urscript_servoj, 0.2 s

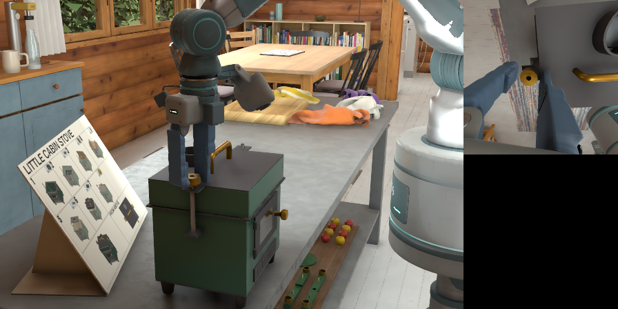R joints -30 43 80 0 57 -112, 589 324 259, 0 0 -100, -61 -79 0, 41. Torso joints 241. Base. Camera 479 1291 590, 5 -96 -29, -100 -5 0
servoj([-0.5251, 0.7511, 1.3979, -0.0002, 0.9865, -1.9622])
rq_move(139)
set_torso([0.241])
set_base([0.000, 0.000, 0.0000])

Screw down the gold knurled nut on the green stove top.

servoj([-0.5138, 0.7631, 1.3749, 0.0000, 0.9945, -2.4997])
set_base([0.000, 0.000, -0.0001])
